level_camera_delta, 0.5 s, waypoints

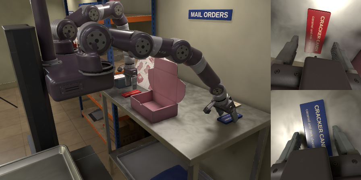R 448 541 944, 45 85 26, 50 0 -87, 75. L -49 494 1318, 0 100 0, 54 0 -84, 78. Base. Camera 560, -2 37 93, 100 4 0

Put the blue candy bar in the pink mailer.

R500500499500500500491 L500500500500500500500 B500500500
